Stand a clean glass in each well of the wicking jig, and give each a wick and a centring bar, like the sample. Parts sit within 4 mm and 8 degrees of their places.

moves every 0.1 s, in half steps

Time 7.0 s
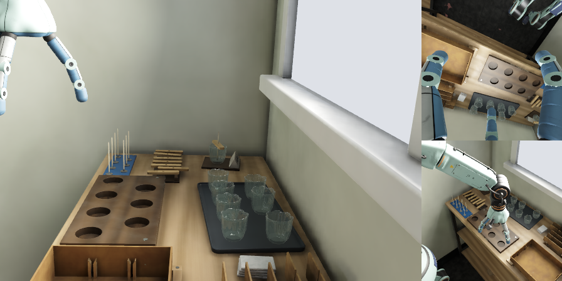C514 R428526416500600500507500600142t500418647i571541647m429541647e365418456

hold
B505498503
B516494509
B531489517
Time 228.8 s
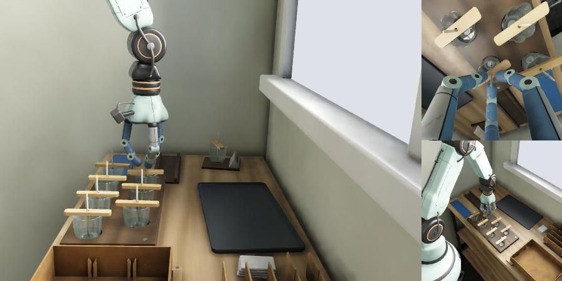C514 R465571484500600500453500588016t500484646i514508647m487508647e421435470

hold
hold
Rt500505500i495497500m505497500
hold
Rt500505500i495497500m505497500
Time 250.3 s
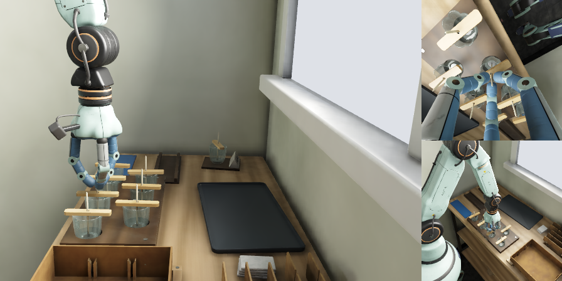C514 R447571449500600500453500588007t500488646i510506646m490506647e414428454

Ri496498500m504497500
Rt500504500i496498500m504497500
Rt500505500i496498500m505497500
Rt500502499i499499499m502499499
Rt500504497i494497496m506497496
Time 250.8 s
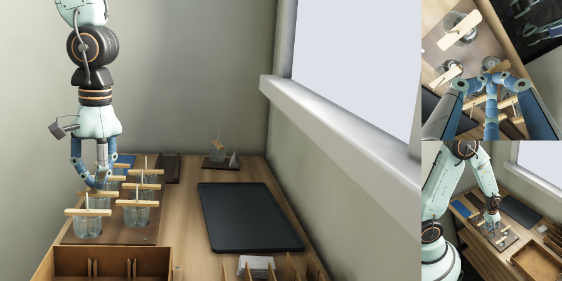C514 R447571449500600500453500588000t500492647i508504647m493504648e414428454

Rt500504497
hold
hold
hold
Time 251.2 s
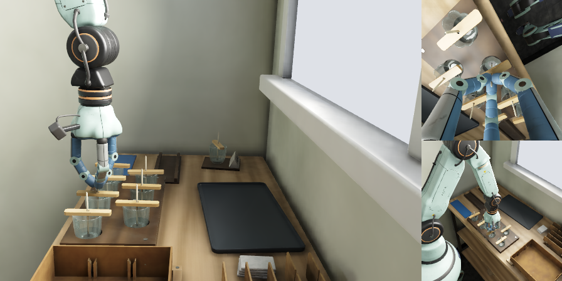C514 R447571449500600500453500588000t500492646i507504646m494503646e414428454

hold
R500492500
R500486500
R500488500
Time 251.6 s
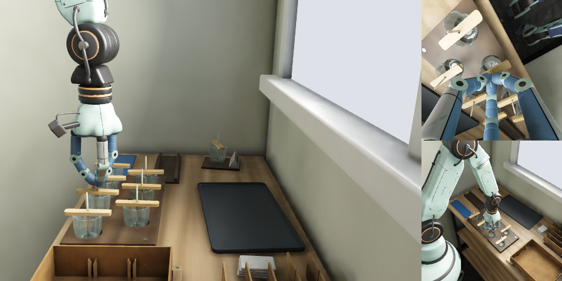C514 R447570450500600500453500588000t500492646i507504646m494503646e412427454

hold
hold
hold
hold
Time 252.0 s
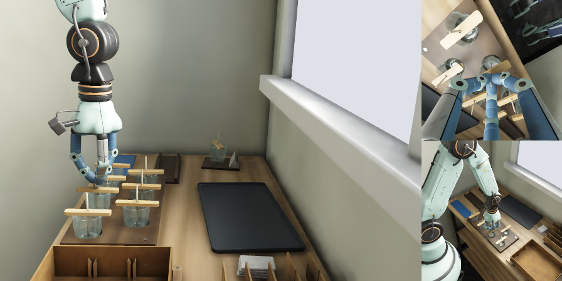C514 R447569449500600500453500588000t500492646i507504646m494503646e412427454

hold
R500502500501500497500
R500504500503500496500i496496497m504497497
R499506498
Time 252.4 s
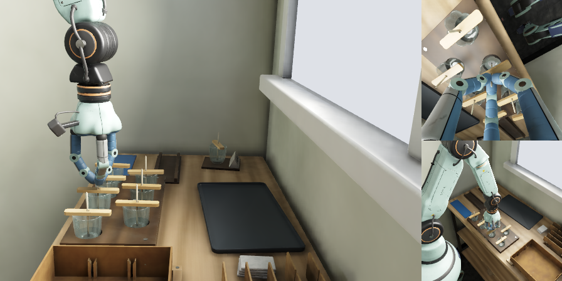C514 R447570450501600501453500588000t500492646i507504646m494503646e412427453

R499506498
R500508500
R500510500
R500510500
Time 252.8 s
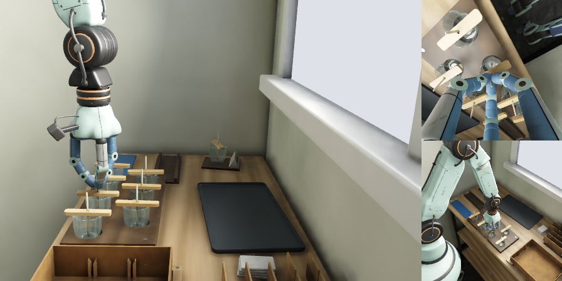C514 R447571449501600502453499588000t500492646i507503646m494503646e414428453

R500510500
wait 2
Ri496498498m505498498
hold
R500502500
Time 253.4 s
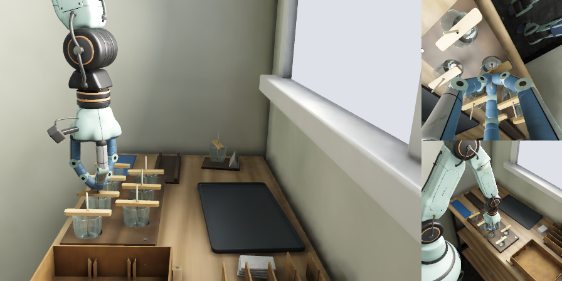C514 R447572449502600502453499588000t500493646i507504645m494504646e414428453

R500492500
R500480500
R500482500
hold
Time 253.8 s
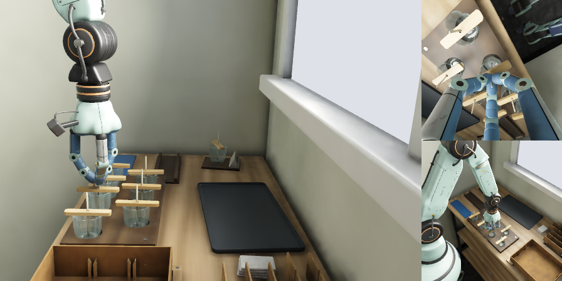C514 R447569449502600502453499588000t500492646i507504646m494504646e412426453

hold
R500500500
hold
hold
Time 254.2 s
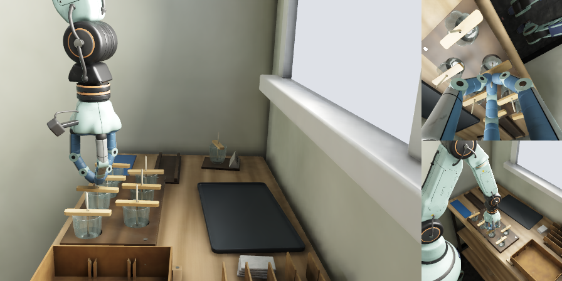C514 R447569449502600502453499588000t500492646i507504646m494504646e412426453

R500502500502500495500
R500506500503500492500
R499508498
R499508498
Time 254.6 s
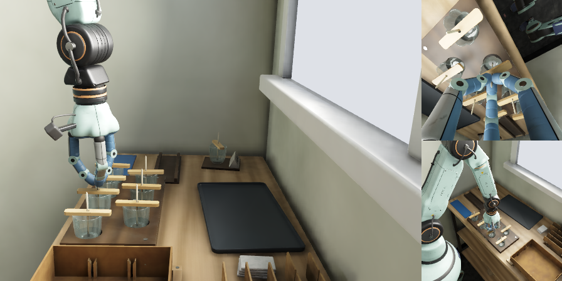C514 R447570449505600503453500588000t500492646i507504646m494504646e412427453

R500508500
R500508500
R500510500
R500510500
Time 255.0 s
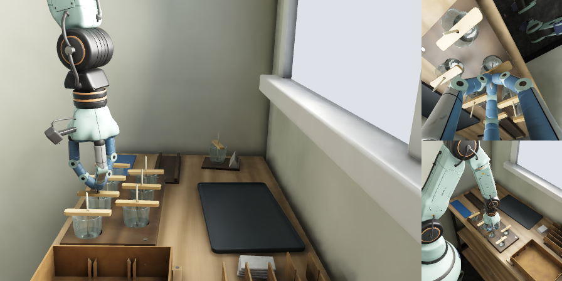C514 R447572449505600503453500588000t500493646i507504646m494504646e413428453

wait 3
Rt500501499i498499499m502498498
R500504500t500499500i499500500m501500500
R497504504t500498500i502501500m498501500
R496504506t500496500i504502500m496502500
